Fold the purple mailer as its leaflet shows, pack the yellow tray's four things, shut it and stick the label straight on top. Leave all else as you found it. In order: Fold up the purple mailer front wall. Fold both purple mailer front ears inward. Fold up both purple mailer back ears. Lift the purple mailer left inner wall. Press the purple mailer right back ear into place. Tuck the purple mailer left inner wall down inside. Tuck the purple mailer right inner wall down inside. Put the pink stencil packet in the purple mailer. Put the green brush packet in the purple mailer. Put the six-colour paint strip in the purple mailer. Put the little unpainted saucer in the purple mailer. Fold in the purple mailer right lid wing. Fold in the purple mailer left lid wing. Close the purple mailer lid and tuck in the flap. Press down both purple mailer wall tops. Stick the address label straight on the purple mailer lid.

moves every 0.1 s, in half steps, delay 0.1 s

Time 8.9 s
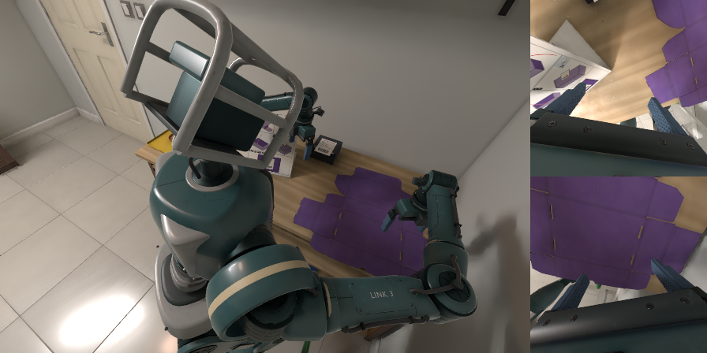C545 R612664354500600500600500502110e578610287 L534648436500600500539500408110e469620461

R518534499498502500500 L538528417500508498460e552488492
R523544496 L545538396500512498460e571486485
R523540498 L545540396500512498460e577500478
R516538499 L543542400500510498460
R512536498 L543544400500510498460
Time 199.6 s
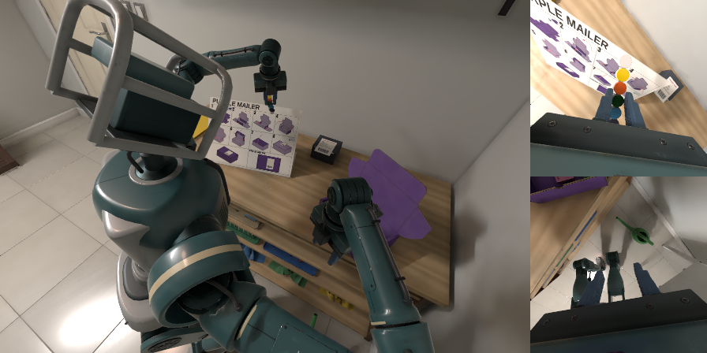C545 R539637319500600500546500411052e545598246 L505612462505594535599491508021e433582461

B504495504
hold
hold
hold
hold
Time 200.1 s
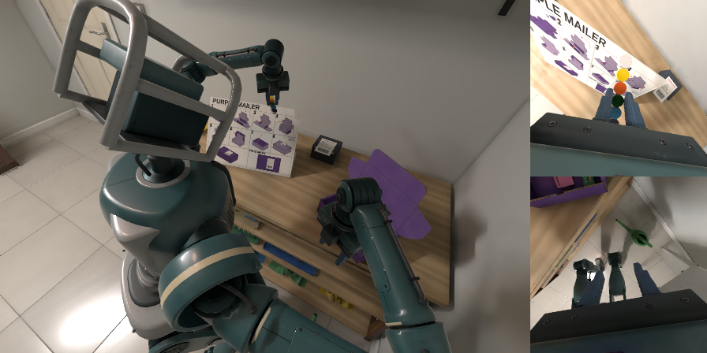C545 R542637319500600500547500412052e549598246 L506612462505594535599491509021e435582460

hold
hold
L531522469500516502500
L563544437499530504500
L578556421501540506500
L578554421499542506500e569502485
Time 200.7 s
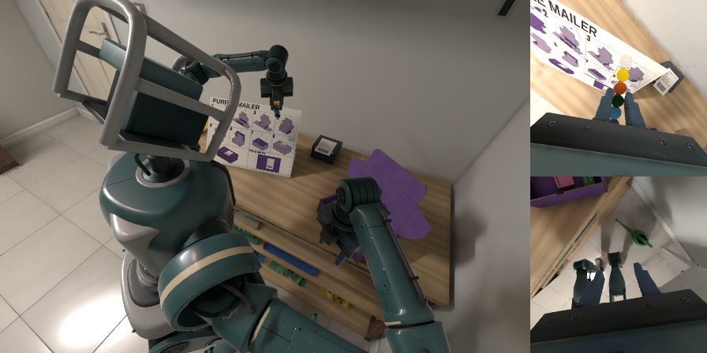C545 R542637319500600500547500412052e549598246 L513616456507594534600493499021e440583459

L576556421497546506500e570504481
L576556421497548506500e570510479
L574558421499548506500e571516477
L574556421499548504500e571518473
L572558420497546504500e570522469
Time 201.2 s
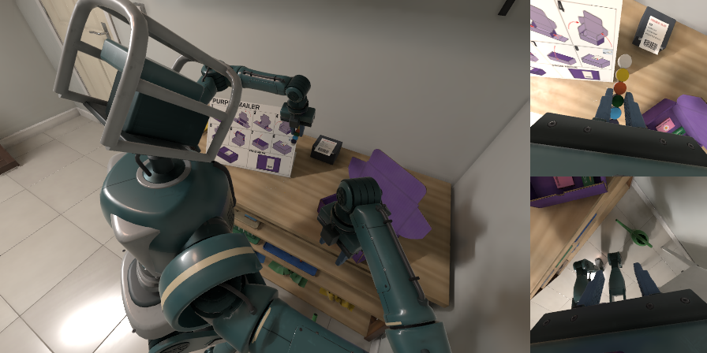C545 R542637319500600500547500412052e549598246 L533631435514595529591499459021e459585454

L572558420497544504500e569524465
L570558420497542504500e567526460
L572558420498540502500e568528454
L573560423498536502500
L573560425498534500500
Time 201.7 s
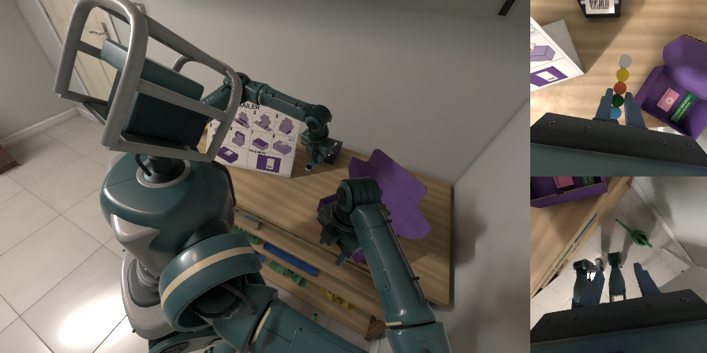C545 R542637319500600500547500412052e549598246 L552646414521596520568501427021e478591444

L572558429498530500500
L572554433500526500500
L571550439500522500500e554534428
L564546445500518500500e544528430
L540528468498512498500
